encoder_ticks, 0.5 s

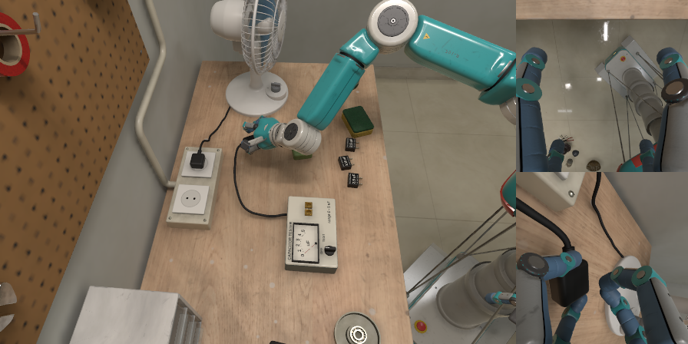R joints 83 92 -118 91 -135 68 6, 400 -749 84, 9 -82 -56, -85 -35 38, 29, tips 0 -35 122, 6 0 114, 0 7 115, -32 0 124. L joints 110 20 -72 74 -72 96 -11, 416 -49 258, 0 0 -100, 0 -100 0, 126, tips 0 73 123, 73 0 123, 0 -73 123, -73 0 123. Torso joints 466. Camera 753 -241 814, -32 -45 -83, -77 64 -4
2992,3094,706,3084,514,2827,2119,29,0,-35,122,6,0,114,0,7,115,-32,0,124,3305,2272,1234,2894,1232,3142,1926,126,0,73,123,73,0,123,0,-73,123,-73,0,123,466

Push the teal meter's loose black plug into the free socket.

3040,3120,731,3088,531,2826,2006,14,0,-9,113,-1,0,110,0,0,111,4,0,105,3304,2272,1234,2894,1232,3142,1926,126,0,73,123,73,0,123,0,-73,123,-73,0,123,466
